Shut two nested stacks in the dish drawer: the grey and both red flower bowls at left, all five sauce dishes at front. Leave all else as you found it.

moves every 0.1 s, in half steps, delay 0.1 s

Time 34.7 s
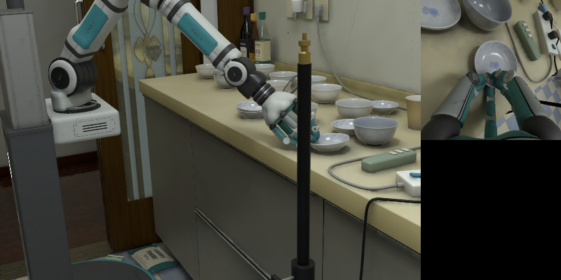C517 R563600574568566469442523422011t500490647i513496647m507510647r489514647l482494647e446497628

Ri494502499m496494501
Ri491502501m495493501
Rt500507496i488503496m493490495r505493496l508502496
Rt500516489i477507483m487481482r513483488l520506488
Rt500524482i467510469m482473469r519475478l530510478
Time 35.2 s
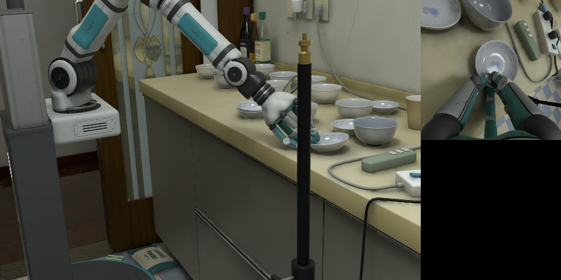C517 R563600574568566469442523422005t500493648i510498651m502506649r489513647l484495646e446497628

Rm485475473
Rt500516488i475506479m488480481r514482485l521506486
Rt500515490i475506481m488480482
hold
R497494501
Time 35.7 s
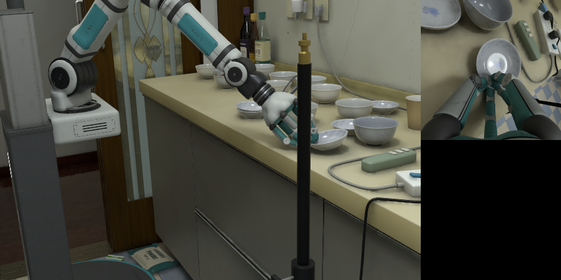C517 R563600574568566469442523422002t500496645i510499647m503507646r491512645l486497645e446497628

R497476503
R493460508
R483452528500496500500
R472456551498492499500t500517488i473506479m487479480r515481484l522506485
R463462574496490499500t500519486i470507476m485476477r517478481l525507482
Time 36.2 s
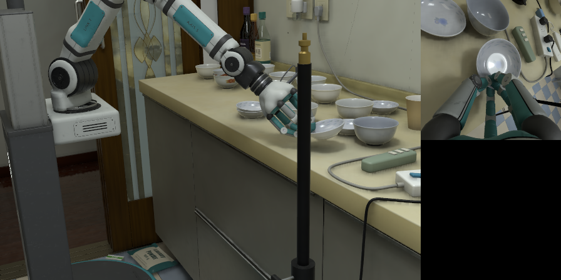C517 R561593578569566470443523421002t500496645i510499647m503507646r491512645l486497645e442493630

R456470586498488499500t500521485i468508473m483474475r518476479l527508480
R454474592497486501500t500522484i466509471m483473473r519475477l528508479
R456474592497486501500
R456476592499486502500
R455476594500484504500
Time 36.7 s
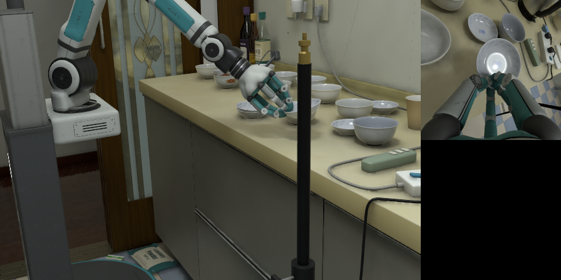C517 R549585601572565477453521414001t500496645i510499647m503506646r491512645l487497644e428484640

R457478595499482508500
R459478596499482508500
R459480596499482508500
R459482596498480510500
R464494593498480510500
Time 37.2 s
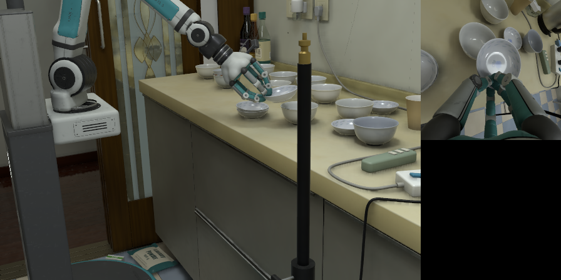C517 R538580627570570488466517407001t500497645i510499647m503506646r491512645l487497644e413478648

R471506587498480510500
R480514569497482507500
R487516551498484506500
R493512529
R498504512
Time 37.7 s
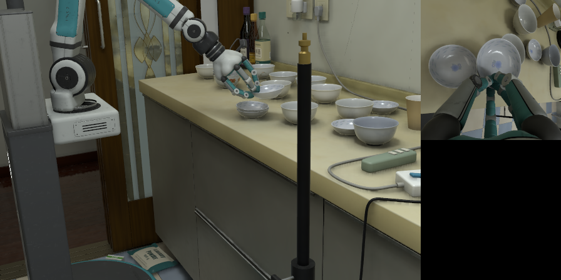C517 R532583645566575497480513403001t500497645i510499647m503506646r491512645l487497644e407477651

R499500504500498500500
hold
hold
hold
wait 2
R501498498
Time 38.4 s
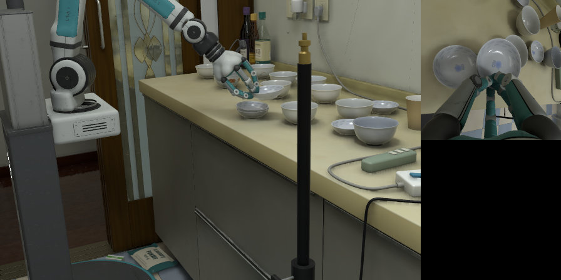C517 R531583646566575497481513403001t500497645i510499647m503506646r491512645l487497644e407477651

hold
hold
R499498497
hold
R497498501
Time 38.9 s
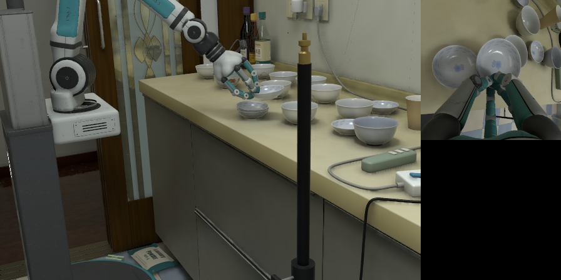C517 R532583646566575497481513403001t500497645i510499647m503506646r491512645l487497644e407477651

R491500512500498504500
R483502523502496511500
R473506537502494516500
R467508547503492520500
R464508550502492522500
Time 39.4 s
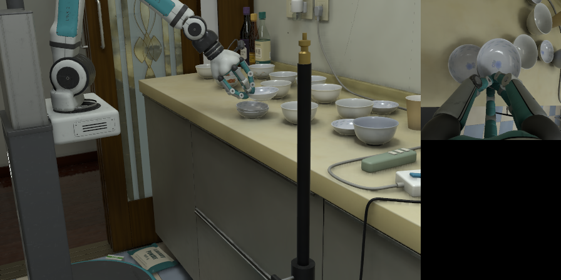C517 R527585652559581500483512402001t500497645i510499647m503506646r491512645l487497644e406477651

R468510545501492520500
R479520528501494513500
R491528512502498507500
R497528501
R498520499
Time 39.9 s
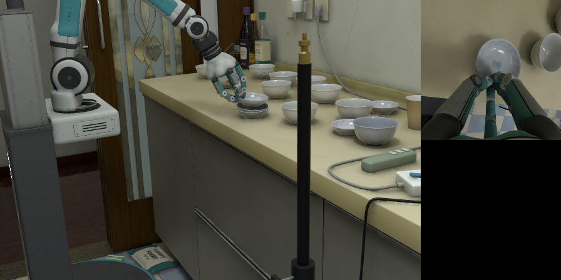C517 R521590661548588503486511402001t500497645i510499647m503506646r491512645l487497644e407477652

hold
R498502499
hold
hold
Rt500521484i467508472
Rt500513490i475506481m488481482r514481485l521506486
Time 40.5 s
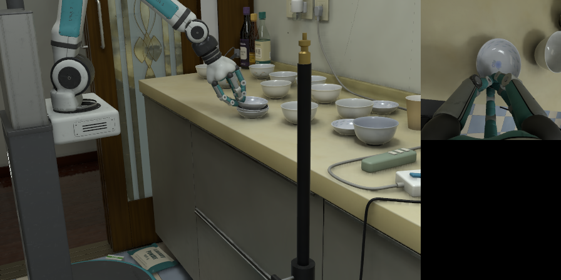C517 R521593661548588503486511402001t500497645i510499647m503506646r491512645l487497644e409477653

Rt500497498i493500493m499496494r506493495l507501496
Rt500489501i506496499m507507500r499502501l497498502
Rt500486502i507496499m508509501r498504501l496498502
Rt500487503m507510503l496498502
Rt500490502r499503501
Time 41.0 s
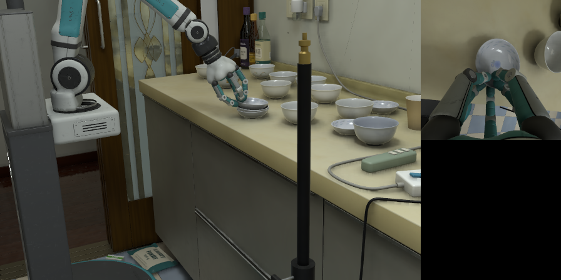C517 R521593661548588503486511402016t500485646i515495646m509512645r489514646l483495646e409477653

Rt500493501m501502501
Rt500494500i502499500m501501500r500503500l498499500
R498496499501502498500t500492500i505498500m503504500r498505500l494498500
R496494499502502494500t500489500i508497501m505506500r496509500l490497500
R496492499503502493500t500487499i510497500m506508500r494511499l490497499
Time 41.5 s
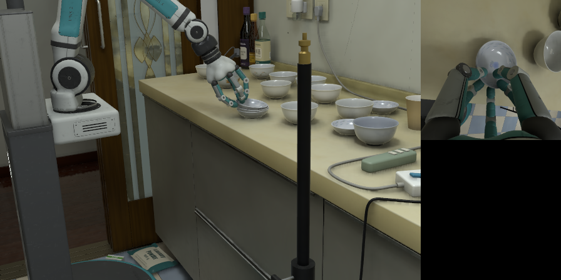C517 R521592661549587503485512402032t500474647i520493646m513517647r486519647l478493647e409477653

R496492499503504493500t500493499i508498500m505507500r496506499
R496492499503504493500t500501500r498502500l497499500
R498492499503504493500
R496494499503504493500r500499500
R496494499503504493500r500499500
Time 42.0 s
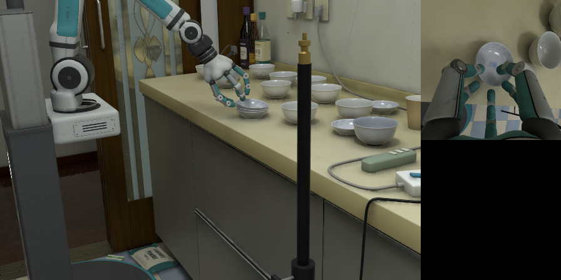C517 R521590661555583504483516403047t500468646i529491646m518525647r482526647l470490647e405477652

R498492499503504493500t500501500
R498492499503504493500
R496492500502502490500
R494488500501500485500
R496478499502500484500
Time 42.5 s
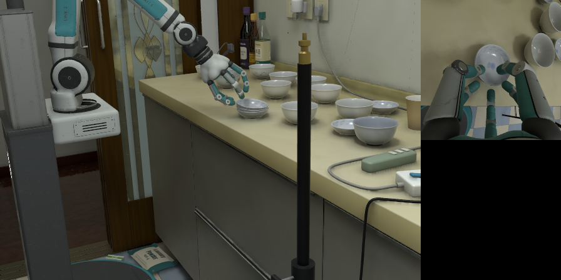C517 R520588661562578504482519404046t500469646i529491646m519525647r482525647l470490647e402476652

R501472498501500485500
R503480499501500492500
R501490498500500496500
R501496498
hold
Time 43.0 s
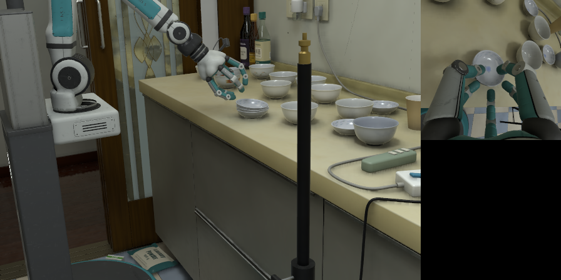C517 R520584661569572505484521404046t500469646i529491646m519525647r482525647l470490647e397476652

hold
hold
R513494482501504498500t500503500i497501500m498497500r502497500l503501500
R531488465500508494500t500504500i496501500m497496500r503496500l505502500
R549482446499510491500t500504500i496501500m497496500r503496500l505502500
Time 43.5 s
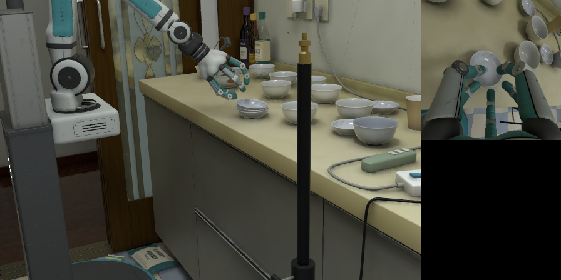C517 R522583659570572503482522404044t500471646i528491646m518524647r483524647l471490647e397476652

R561478431499512491500t500500501i499500500m499499500r501499500l501501500
R569478419499514491500t500506497i491503496m494492496r505492496l509503496
R573478416497514490500t500501500i499500500m499499500r501499500l502501500
R573482416497514492500t500503499i497501499m498497499r502497499l503501499
R574484417498514495500t500506498i492503496m494493496r505493496l509503496
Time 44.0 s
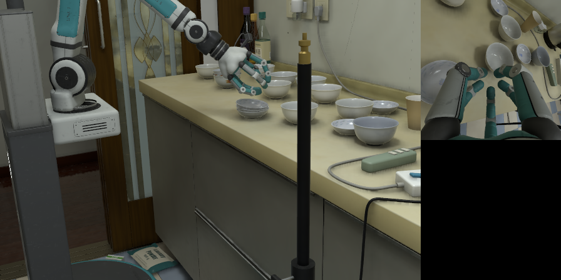C517 R540577640575566494473522406031t500475646i522493645m513518645r487519645l478493645e409477651

R575490422498512499500t500499501i501499501m501501501r499501501l499499501
R573494425497510501500t500500501i500500501m500499500r500499500l501500500
R575502426499506504500t500497502i505498503m504505503r497505503l494498503
R578510425500504504500
R578522429502502505500
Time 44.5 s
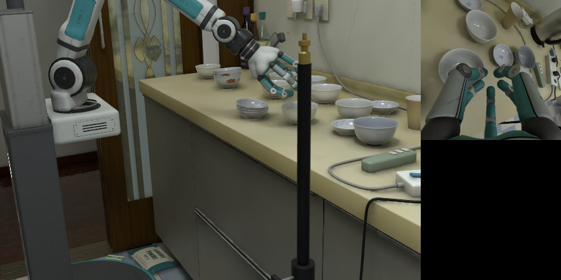C517 R561577620573567487465520409030t500476646i522493646m513518646r487518646l479493646e427482646

R575530439504500506500
R561532453505498504500
R544526468504496501500
R524516481502498501500
R509506493
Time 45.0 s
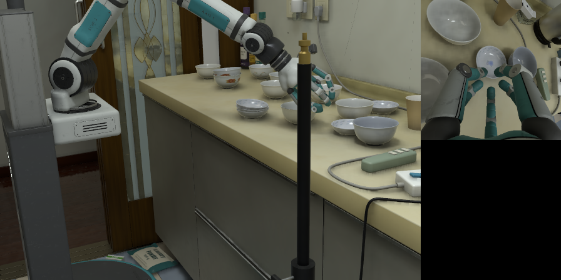C517 R578585607570571490465522409033t500476647i523492646m515520647r486520646l477492647e446493638

hold
hold
hold
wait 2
R497496501
hold
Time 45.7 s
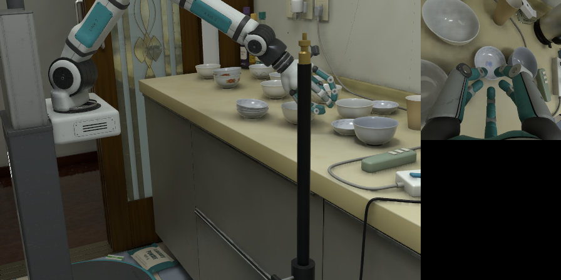C517 R579585606570571490465522409033t500476647i523492646m515520647r486520646l477492647e447495637

hold
hold
R502514501
R507530498
R510542497
R510542497
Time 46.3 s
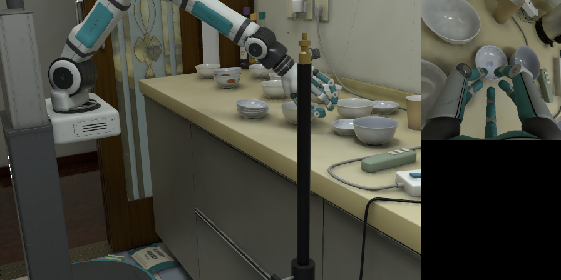C517 R580589606570571490465522409033t500476647i523492646m515520647r486520646l477492647e449496637

R511536498
R513526499
R513516499
R511512498500498500500t500502500i499500500m499499500r500499500l502501500
R507506498t500505500i496501500m497496500r502496500l505502500
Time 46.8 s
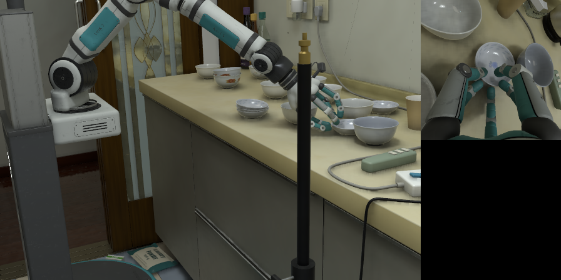C517 R584598606570571490465522409033t500476647i523492646m515520647r486520646l477492647e455502635

R500502500
Rt500505500i496502500m497496500r503496500l505502500
R496500500t500505500i496502500m497496500r503496500l505502500
Rt500505500i496502500m497496500r503496500l506502500
R496500500t500505500i496501500m497496500r503496500l506502499
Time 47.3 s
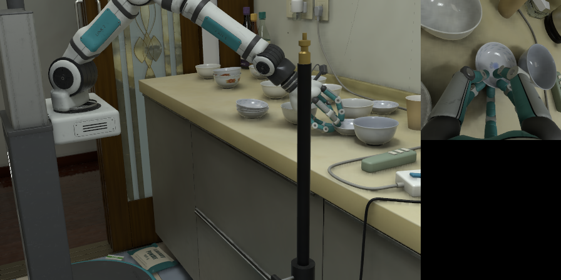C517 R585599606570571491465522409021t500483647i518494646m511515647r489515647l482495647e456503635

R497500501t500505500i495501500m496495500r500499500l501500499
R497502501t500506499i495501500m496495499
Rt500506499i495502500m495495499r500500499
Rt500506499i495502500m495495499
Rt500506500i494502500m495495501
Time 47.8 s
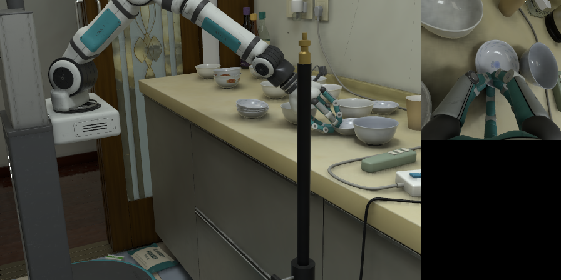C517 R584600606570571491465522409011t500489647i513496647m508509647r489514647l484495647e456503635

Rt500506499i493502500m495494501
Rt500505499i491503501m496494500
Rt500510493i484504489m490485488r509489493l513503493
Rt500519486i472508476m483475476r516479484l525507484
Rt500525480i465511464m480470466r521473475l532509475
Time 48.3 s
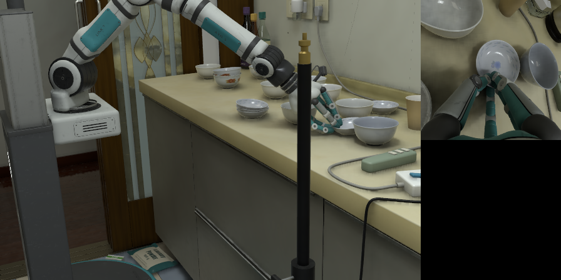C517 R584600606570571491465522409006t500493648i510497651m503507650r489513647l484496646e456503635

Rt500523482i466510468m481471469
Rt500522484i467509471m481471471r519476477l529508478
Rt500521484i467509471
hold
R497494501
R495482507
